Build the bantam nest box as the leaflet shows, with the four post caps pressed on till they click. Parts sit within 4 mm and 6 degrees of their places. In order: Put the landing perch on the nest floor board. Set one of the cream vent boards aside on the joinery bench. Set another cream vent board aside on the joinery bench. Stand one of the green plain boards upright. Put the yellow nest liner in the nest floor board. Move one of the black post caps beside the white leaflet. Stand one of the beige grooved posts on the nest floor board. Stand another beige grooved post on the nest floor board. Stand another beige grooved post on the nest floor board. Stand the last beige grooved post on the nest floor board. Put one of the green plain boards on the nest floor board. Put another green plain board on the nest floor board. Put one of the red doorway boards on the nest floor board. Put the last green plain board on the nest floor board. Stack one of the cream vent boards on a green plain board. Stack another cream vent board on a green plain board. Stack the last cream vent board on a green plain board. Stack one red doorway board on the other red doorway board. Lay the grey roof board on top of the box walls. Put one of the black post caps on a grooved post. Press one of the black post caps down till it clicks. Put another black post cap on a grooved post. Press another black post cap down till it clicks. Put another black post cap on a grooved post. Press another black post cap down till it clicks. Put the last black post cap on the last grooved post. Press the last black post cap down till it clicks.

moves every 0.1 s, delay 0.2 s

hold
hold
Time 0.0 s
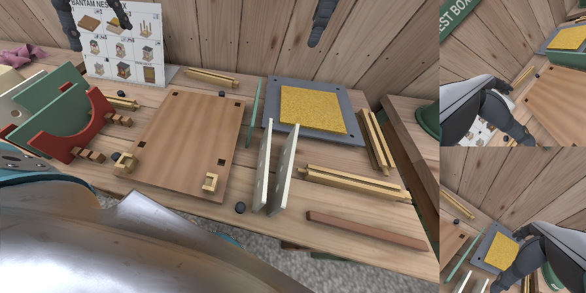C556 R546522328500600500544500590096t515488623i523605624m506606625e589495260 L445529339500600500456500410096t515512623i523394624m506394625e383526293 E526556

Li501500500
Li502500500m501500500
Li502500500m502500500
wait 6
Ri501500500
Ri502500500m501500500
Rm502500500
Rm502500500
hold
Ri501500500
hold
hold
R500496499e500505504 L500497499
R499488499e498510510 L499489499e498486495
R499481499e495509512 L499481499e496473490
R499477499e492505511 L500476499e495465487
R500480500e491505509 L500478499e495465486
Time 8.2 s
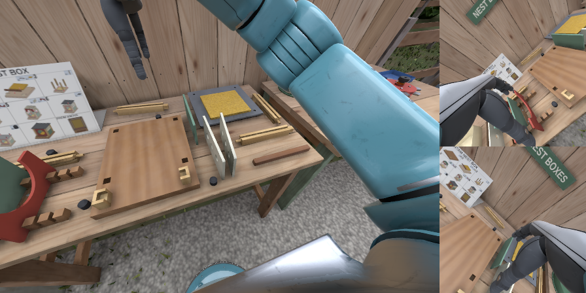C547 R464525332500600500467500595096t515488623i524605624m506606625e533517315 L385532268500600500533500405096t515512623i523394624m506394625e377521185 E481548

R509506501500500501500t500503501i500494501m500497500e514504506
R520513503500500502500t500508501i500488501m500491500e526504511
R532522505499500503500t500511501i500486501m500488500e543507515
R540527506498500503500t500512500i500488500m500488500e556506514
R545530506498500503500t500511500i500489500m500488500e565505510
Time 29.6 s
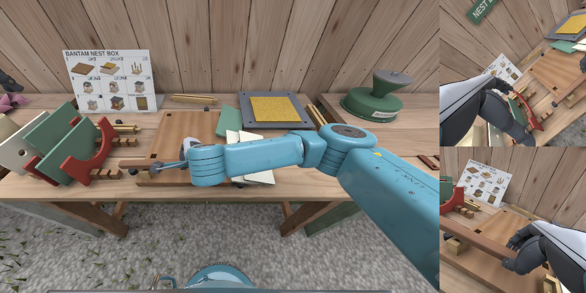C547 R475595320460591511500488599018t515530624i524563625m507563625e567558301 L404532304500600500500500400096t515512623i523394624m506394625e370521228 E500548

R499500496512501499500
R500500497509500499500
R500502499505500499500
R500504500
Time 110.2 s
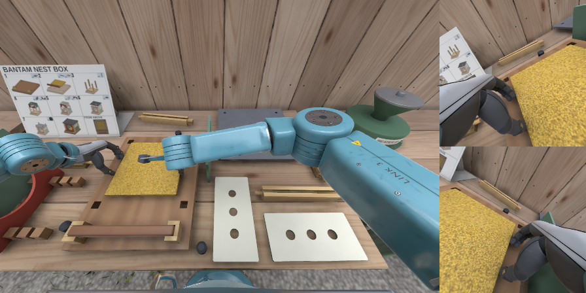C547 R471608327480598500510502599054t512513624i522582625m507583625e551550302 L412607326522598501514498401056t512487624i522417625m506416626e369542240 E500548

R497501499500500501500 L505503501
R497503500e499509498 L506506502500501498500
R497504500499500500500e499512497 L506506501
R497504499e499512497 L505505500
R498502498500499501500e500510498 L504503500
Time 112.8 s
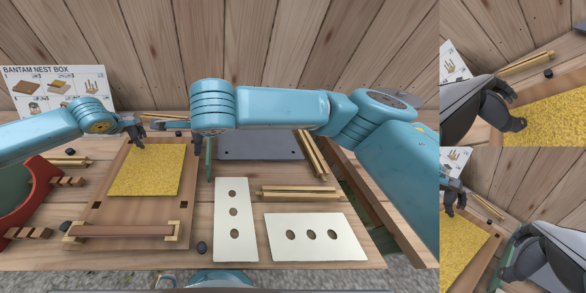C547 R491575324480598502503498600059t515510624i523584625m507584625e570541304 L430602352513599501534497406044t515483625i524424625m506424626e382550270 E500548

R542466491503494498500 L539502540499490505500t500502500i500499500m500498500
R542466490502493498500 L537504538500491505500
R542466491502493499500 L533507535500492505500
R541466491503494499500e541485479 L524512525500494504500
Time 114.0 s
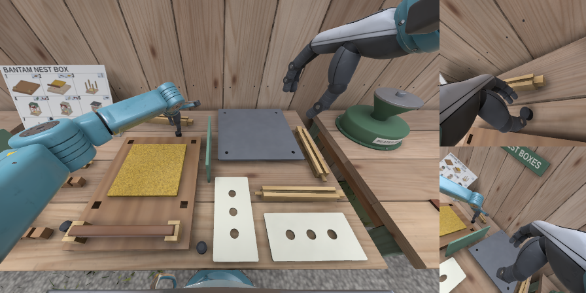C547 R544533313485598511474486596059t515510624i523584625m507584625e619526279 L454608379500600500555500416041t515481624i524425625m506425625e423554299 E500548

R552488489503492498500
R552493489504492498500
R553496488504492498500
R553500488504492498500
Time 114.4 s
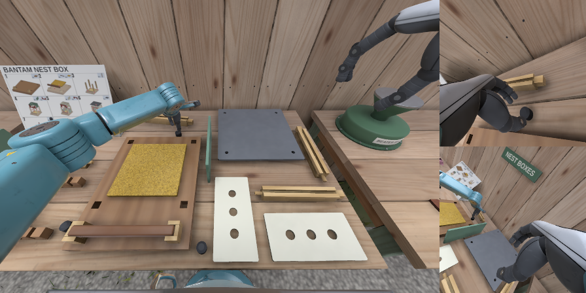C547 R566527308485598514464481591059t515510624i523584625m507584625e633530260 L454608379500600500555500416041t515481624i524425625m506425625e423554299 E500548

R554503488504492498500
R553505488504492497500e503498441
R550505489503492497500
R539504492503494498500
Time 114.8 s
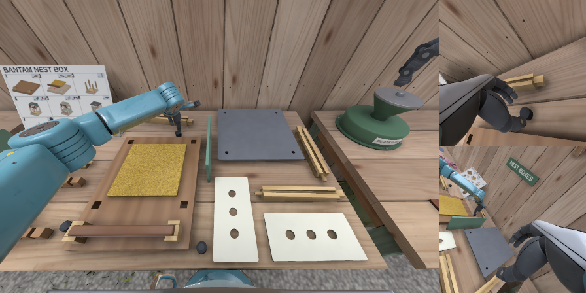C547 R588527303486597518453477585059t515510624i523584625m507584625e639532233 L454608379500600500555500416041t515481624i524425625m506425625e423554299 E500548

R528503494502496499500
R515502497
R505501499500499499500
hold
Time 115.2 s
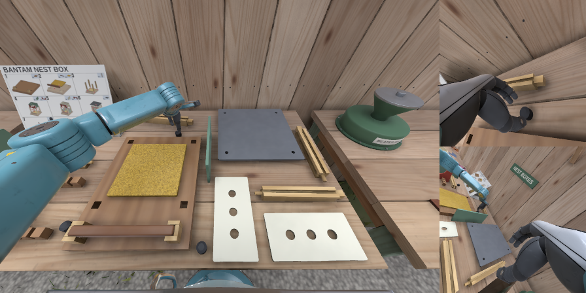C547 R603528300486597521446475580059t515510624i523584625m507584625e639531218 L454608379500600500555500416041t515481624i524425625m506425625e423554299 E500548

hold
hold
L501506500500500501500
L501513500
L500518500
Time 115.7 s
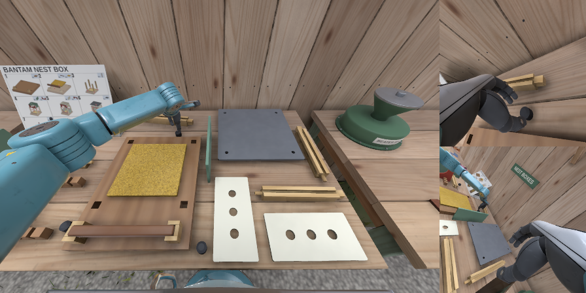C547 R603529300486597521445475580059t515510624i523584625m507584625e639531217 L454608379500600500555500416041t515481624i524425625m506425625e423554299 E500548

L500518501
L500516500
L501513500
L500507500
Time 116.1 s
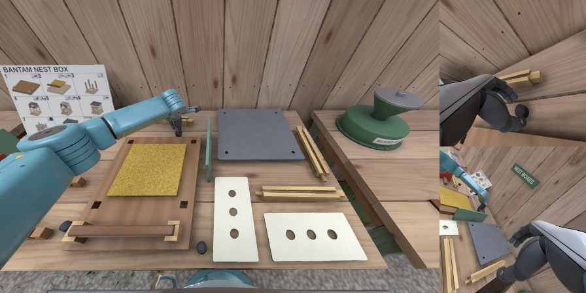C547 R603529300487597521445475580059t515510624i523584625m507584625e639531217 L454614379499600500555500416041t515481624i524425625m506425625e425557299 E500548

hold
hold
Lt500497500i500502500m500502500
Lt500495500i500505500m500505500
hold
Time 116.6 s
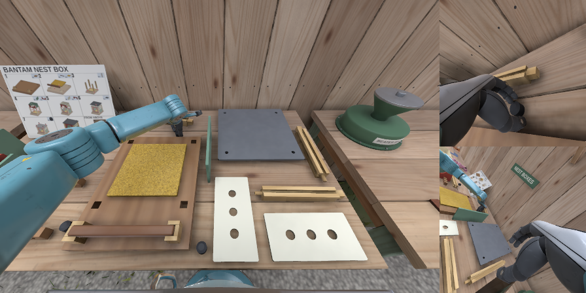C547 R603529300487597521445475580059t515510624i523584625m507584625e639531217 L455617379500600500555500416041t515481624i524425625m506425625e425559299 E500548

Lt500496500i500505500m500505500
Lt500496500i500505500m500505500
Li500505500m500505500
Lt500496500i500505500m500505500
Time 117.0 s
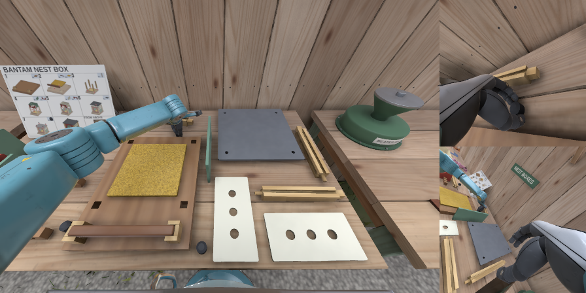C547 R603529300487597521445475580059t515510624i523584625m507584625e639531217 L455617379500600500555500416031t515476624i524431625m506430625e425559299 E500548

Lt500496500i500505500m500505500
Lt500501500i500505500m501500500
Lt500498500i500501500m500501500
Lt500493498i499501499m500502499
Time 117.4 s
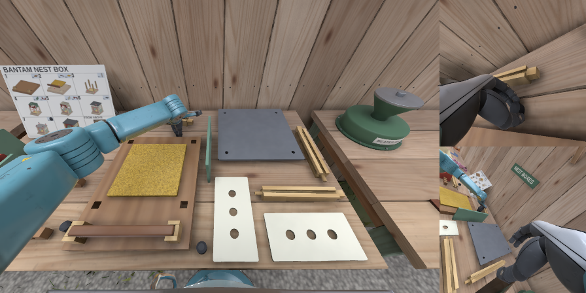C547 R603529300487597521445475580059t515510624i523584625m507584625e639531217 L455617379500600500555500416022t516473625i524436626m506435626e425559299 E500548

Lt501489497i499502498m499505498
Lt500492498i499502499m500504498
Li500504499
Lt500493499m500504499
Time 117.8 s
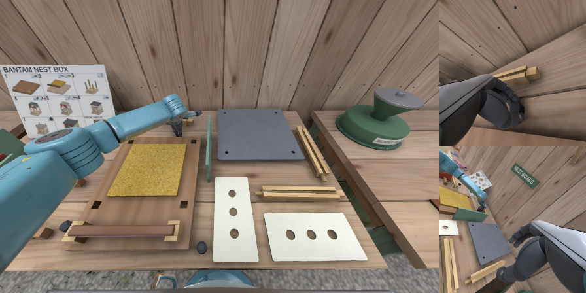C547 R603529300487597521445475580059t515510624i523584625m507584625e639531217 L455617379500600500555500416021t516472624i524437625m506436625e425559299 E500548

L500495500
L500490500e498492502
L500484500t501492498
L500481500t501491498m500505498
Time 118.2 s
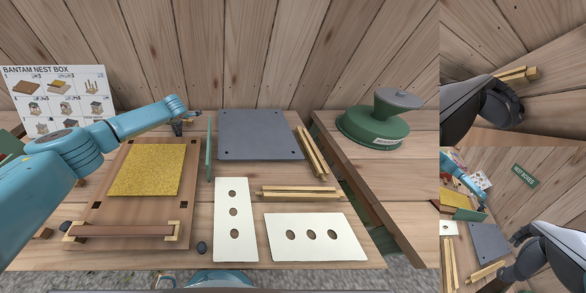C547 R603529300487597521445475580059t515510624i523584625m507584625e639531217 L455617379500600500555500416021t515472624i524437625m507436625e425559299 E500548

L500482500
L500485500i499504499
L500491500
hold
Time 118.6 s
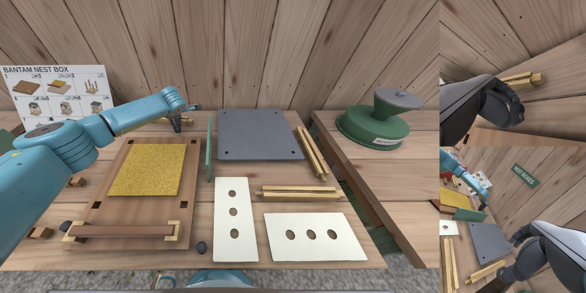C547 R603529300487597521445475580059t515510624i523584625m507584625e639531217 L455610379500600500555501416020t515472624i524437625m507436625e424555299 E500548

hold
hold
L490500501500503501500t501490497
L480500501500506500500i499505499
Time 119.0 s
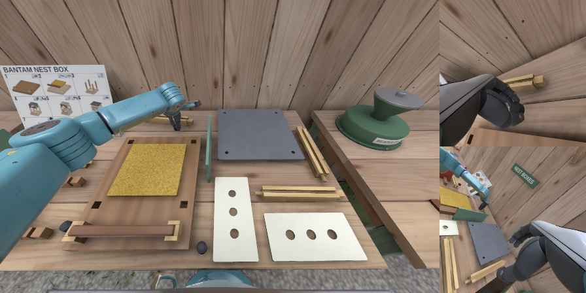C547 R603529300487597521445475580059t515510624i523584625m507584625e639531217 L455607379500600500555500416020t516472624i524437625m507436625e423554300 E500548

L467500502500510500500
L459500503500513500500
L453500504500515500500e464495484
L452500504500516499500
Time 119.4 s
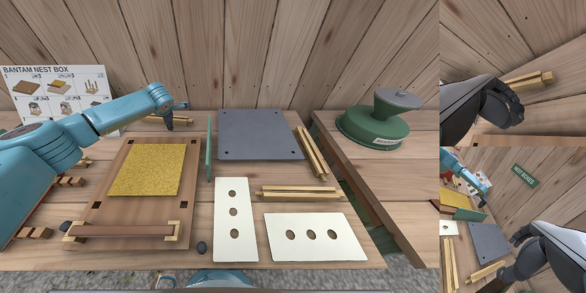C547 R603529300486597521445475580059t515510624i523584625m507584625e639531217 L445607379499600500546501411020t516472624i524437625m507436625e417554297 E500548

L451499504500516500500
L451500503500516500500
L451501503500515500500
L453502503500515500500
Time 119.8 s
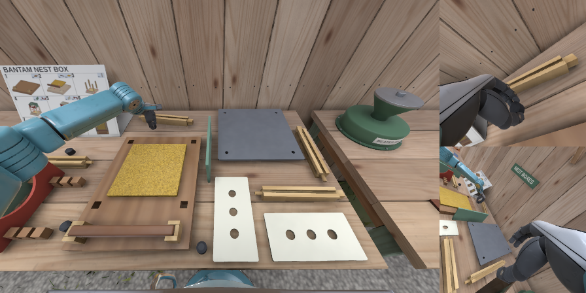C547 R603529300486597521445475580059t515510624i523584625m507584625e639531217 L425607381499600500524500403020t516472624i524437625m507436625e403552291 E500548

L457505503500514500500
L464509503500512500500
L476514502500508500500
L488516501500504501500
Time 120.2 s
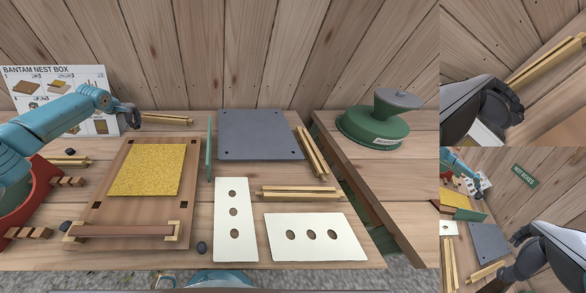C547 R603529300487597521445475580059t515510624i523584625m507584625e639531217 L406609382500600500504500400020t516472624i524437625m507436625e398553287 E500548

L496511500
hold
hold
L500500500
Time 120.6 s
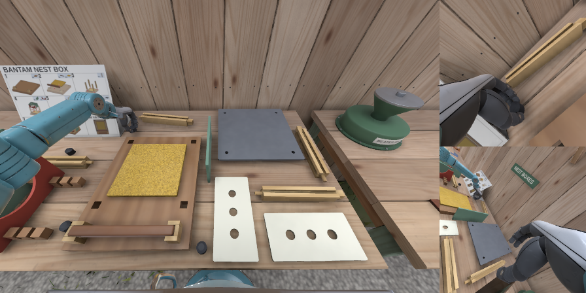C547 R603529300487597521445475580059t515510624i523584625m507584625e639531217 L401614382499600500498500400020t516472624i524437625m507436625e399555287 E500548

hold
L500502500
L500505500500501500500
L500508500
L500509500500500499500
L500507500
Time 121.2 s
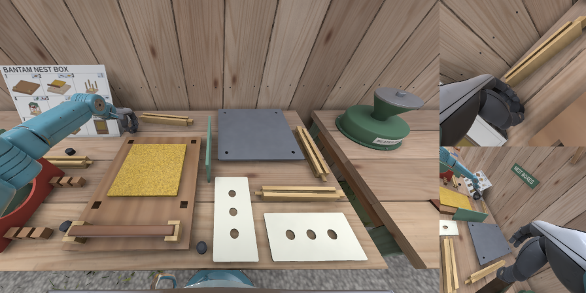C547 R603529300487597521445475580059t515510624i523584625m507584625e639531217 L401615382499600500498500400020t516472624i524437625m507436625e400555287 E500548

hold
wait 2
Lt500495499i500502499m500503499
Lt499500500i500501500m500501500
Lt500501500i500499500m500499500
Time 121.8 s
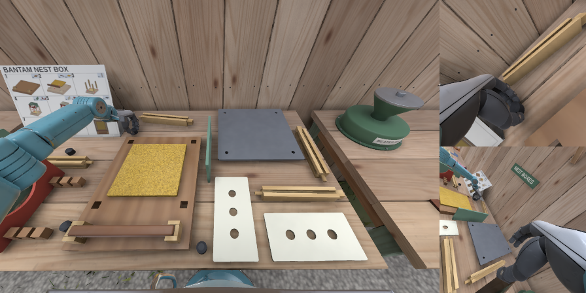C547 R603529300487597521445475580059t515510624i523584625m507584625e639531217 L401617382500600500498500400020t516472624i524437625m507436625e401557288 E500548

Lt500501500i500498500m500498500
Lt500501500i500497500m500497500
Lt500502500i500497500m500497500
Lt500508500i500490500m500491500
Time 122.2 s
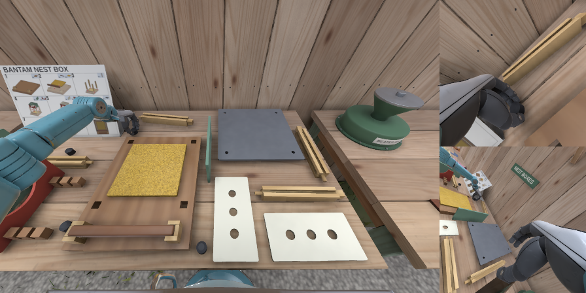C547 R603529300487597521445475580059t515510624i523584625m507584625e639531217 L401617382500600500498500400024t515474624i524436625m507435625e401557288 E500548

Lt500507500
hold
hold
hold
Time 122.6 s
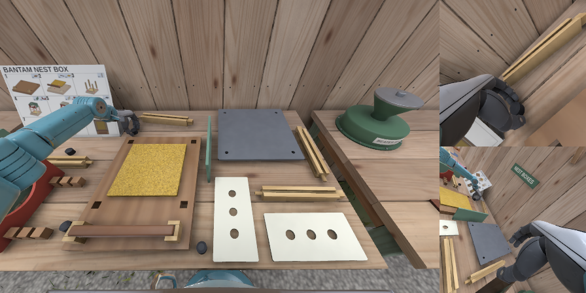C547 R603529300487597521445475580059t515510624i523584625m507584625e639531217 L401617382500600500498500400037t515480624i524427625m507427625e401557288 E500548

hold
L500495500
L501484500
L501471500e491484497
L500461499
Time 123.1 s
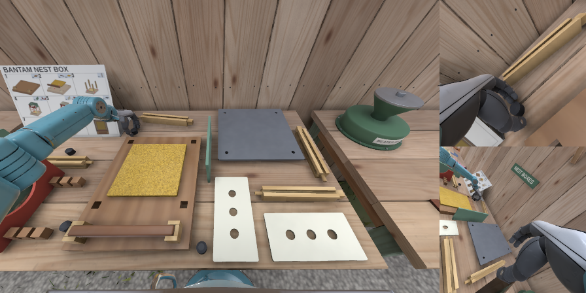C547 R603529300487597521445475580059t515510624i523584625m507584625e639531217 L401617382500600500498500400041t515482624i524425625m507425625e400556287 E500548

L495460493501500503500t500499500m500501500
L487466482501500508500
L478479472500500513500
L472493465500500517500
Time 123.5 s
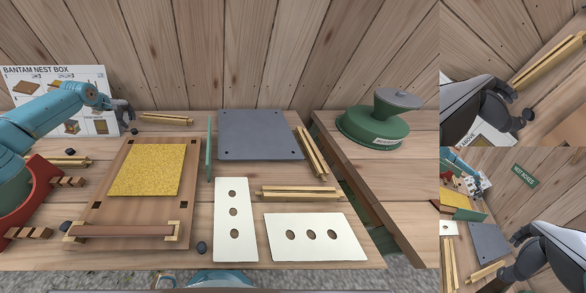C547 R603529300486597521445475580059t515510624i523584625m507584625e639531217 L400603381498600501498501400041t515481624i524425625m507425625e395550285 E500548

L470504462500500518500
L470508461500499519500
L470509462500499519500
L470511462499499519500
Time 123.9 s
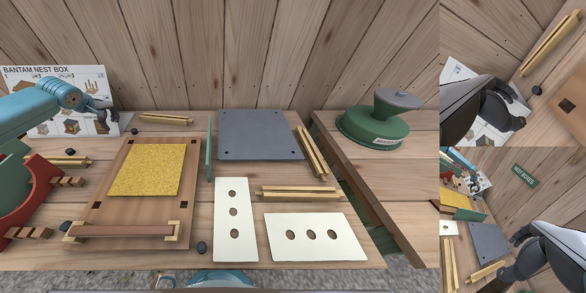C547 R603529300486597521445475580059t515510624i523584625m507584625e639531217 L389598368476597501498501400040t515481624i524425625m507426625e383546273 E500548

L469512462499500518500
L469513462500500518500
L469513463500499518500
L470514466500499517500
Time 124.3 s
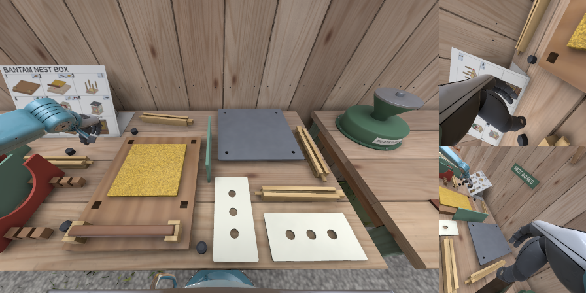C547 R603529300486597521445475580059t515510624i523584625m507584625e639531217 L375602352451587501499500400040t515481624i524425625m507426625e375546259 E500548

L473514474500500513500
L478514484500500508500
L485511492
L493506497
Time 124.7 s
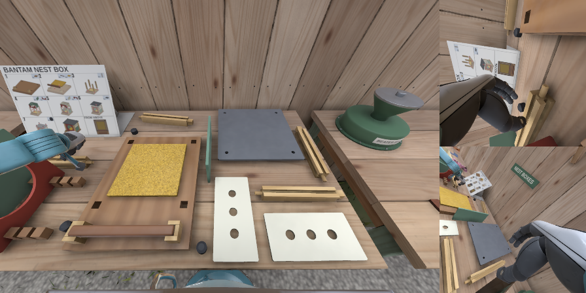C547 R603529300486597521445475580059t515510624i523584625m507584625e639531217 L362607338432573501499501400040t515481624i524425625m507426625e371546249 E500548

L498501499500500501500
L500500500
hold
hold
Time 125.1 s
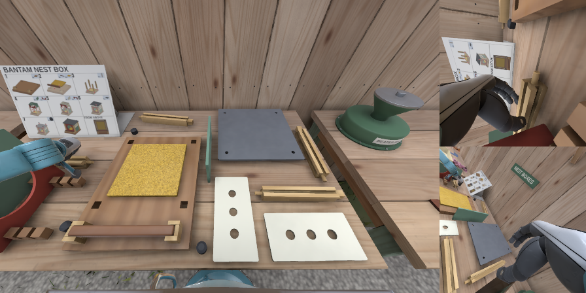C547 R603529300487597521445475580059t515510624i523584625m507584625e639531217 L358609336429571501499501400040t515481624i524425625m507426625e371546247 E500548

hold
L497504501499500500500
L493509502
L491510502
L492509502
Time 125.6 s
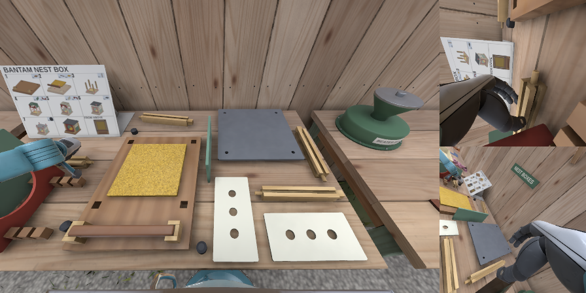C547 R603529300487597521445475580059t515510624i523584625m507584625e639531217 L357611336429570500499500400040t515481624i524425625m507426625e371546248 E500548

L492507503
L493507504e501498504
L493507503e501499504
L493506503
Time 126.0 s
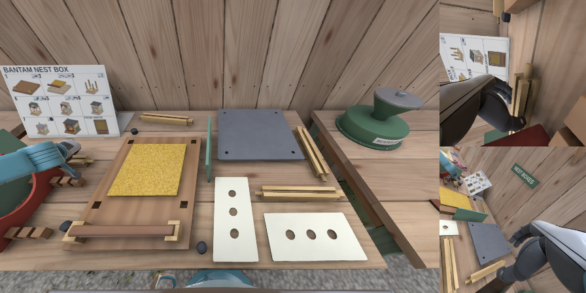C547 R603529300487597521445475580059t515510624i523584625m507584625e639531217 L354614337429570500499500400040t515481624i524425625m507426625e371548249 E500548

hold
L498501501
hold
Lt500495500i500505500m500505500
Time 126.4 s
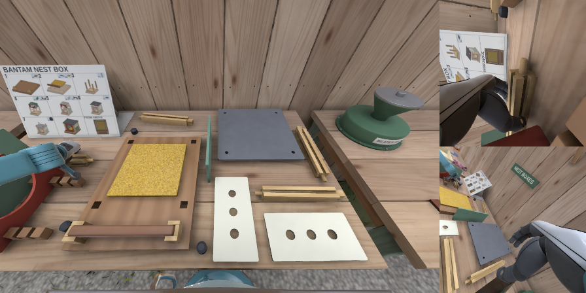C547 R603529300487597521445475580059t515510624i523584625m507584625e639531217 L352616338429570500499500400040t515481624i524425625m507426625e372548250 E500548

hold
Li500505500m500505500
Lt500499500i500505500m500505500
Lt500493499i499503500m499503499
Lt502477494i498510497m499510496
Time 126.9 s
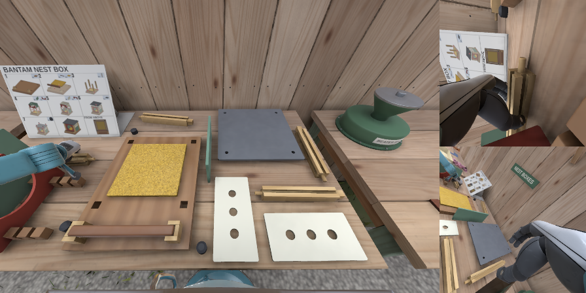C547 R603529300487597521445475580059t515510624i523584625m507584625e639531217 L351616338429570500499500400033t515478624i524430625m507430626e372548250 E500548

Lt504462486i498516495m499516493
L500500500t504461483i498519493m499518491
Lt503467487i498518494m499517493
Lt502472490i498516495m499516494
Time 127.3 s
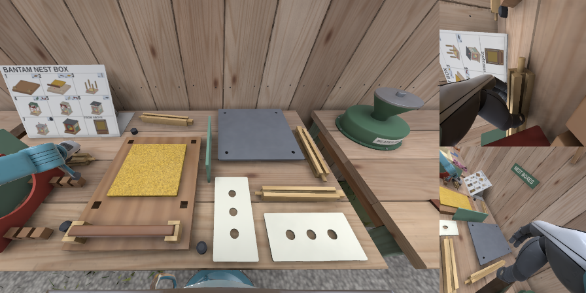C547 R603529300487597521445475580059t515510624i523584625m507584625e639531217 L351616338429570500499500400028t516474624i523431625m506432625e372548250 E500548

L500497500t502474491m500515494
L501492500t502475492i499514496m500514495
L500486500t501477493m500513495
L500482500t501479494i499512497m499512496
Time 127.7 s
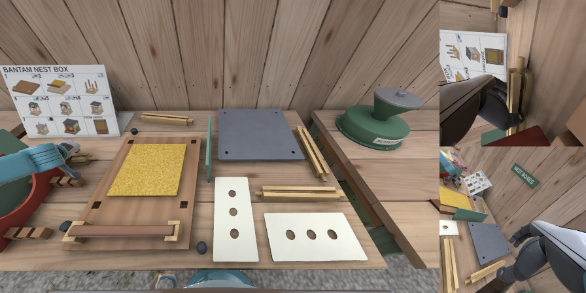C547 R603529300487597521445475580059t515510624i523584625m507584625e639531217 L351616338429570500499500400027t516474624i523431625m506432625e372547250 E500548

L500481500t501480494
L500482500500499500500t502478493i498512497m499513495
L500487500t502475492i498513496m500514494
L501494501500500500500t502471490i498516495m499516493
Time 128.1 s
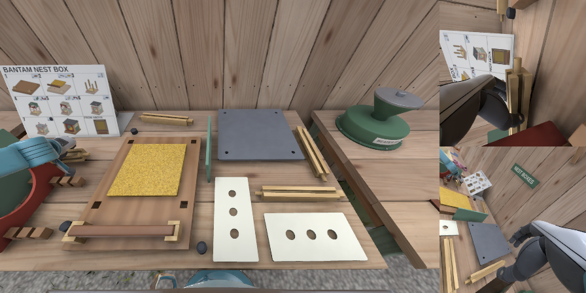C547 R603529300487597521445475580059t515510624i523584625m507584625e639531217 L352610338429571500499500400028t515474624i524431625m506432626e371545248 E500548

hold
L500500500t503470489
Lm500517493
L501498500
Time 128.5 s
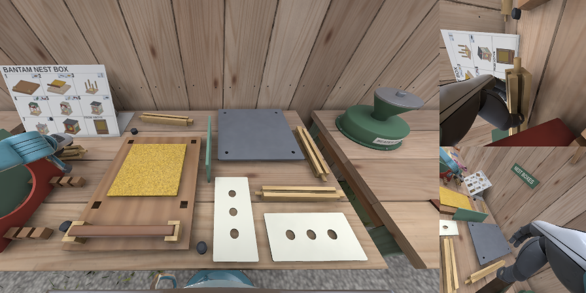C547 R603529300487597521445475580059t515510624i523584625m507584625e639531217 L352606338429571500500500400027t515474624i524432625m506432625e371545248 E500548

L506491501500500498500
L511481502500500495500
L518469503500500492500t503472490m498516494
L524461505501500489500
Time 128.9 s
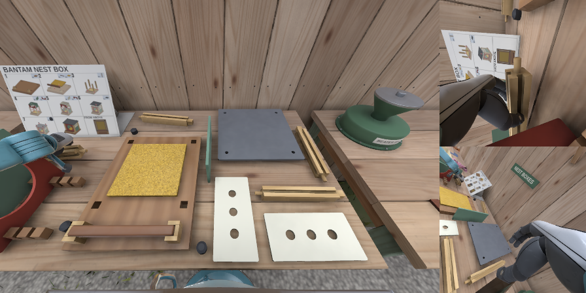C547 R603529300487597521445475580059t515510624i523584625m507584625e639531217 L353605338430571500500500400027t515474624i525432625m507432625e371544247 E500548

L527457505501500488500t503473491i497515496
L528456505501500488500
L530456506500500488500
L532458507500500487500t503474492i499514496m500515494
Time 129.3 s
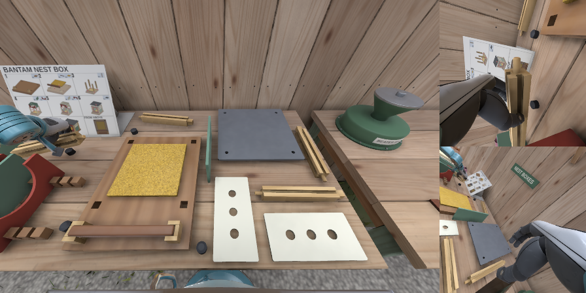C547 R603529300487597521445475580059t515510624i523584625m507584625e639531217 L362591340441581501500501400027t515474624i524432625m506432626e370541246 E500548

L535461507501500486500t502475492
L537465507501500486500m499514494e504491514
L540470508501500486500
L543474508501500485500t502475492m499514494
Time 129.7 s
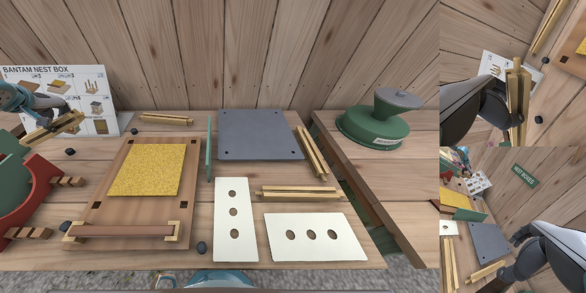C547 R603529300487597521445475580059t515510624i523584625m507584625e639531217 L376574342458591502500502400027t515474624i524432625m507432626e371538250 E500548

L546480509501500485500
L547486509501500485500
L548491509501500485500
L549495509501500485500
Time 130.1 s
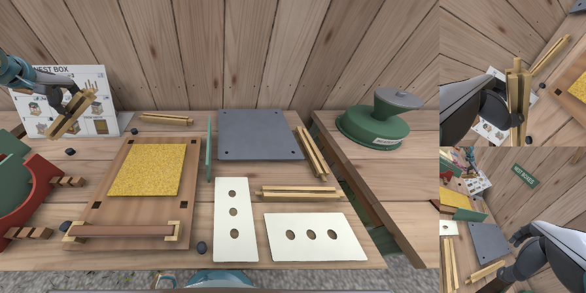C547 R603529300487597521445475580059t515510624i523584625m507584625e639531217 L395563346478597503500503400027t515474624i524432625m507432626e374535257 E500548

L550498509501500485500e509499517
L549499510501500485500
L549499510501500485500
L549501509501501484500
